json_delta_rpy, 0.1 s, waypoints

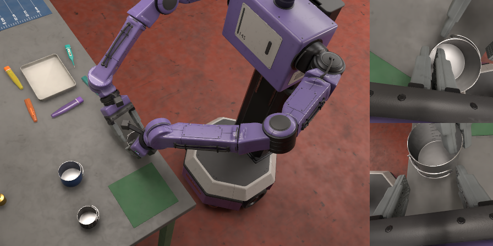R 610 -22 58, -13 71 -69, 98 18 0, 70. L 642 39 66, 22 -45 -87, -90 -43 0, 10. Camera 959 623 1214, -38 -41 -83, -82 56 9

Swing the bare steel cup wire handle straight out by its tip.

{"right": {"position": {"x": -6.9, "y": -6.1, "z": -0.2}, "rotation": {"roll": 0.1, "pitch": -0.2, "yaw": -1.1}}, "left": {"position": {"x": -0.3, "y": -0.2, "z": 0.5}, "rotation": {"roll": 0.0, "pitch": 0.0, "yaw": 0.2}, "grip": 0.00}}
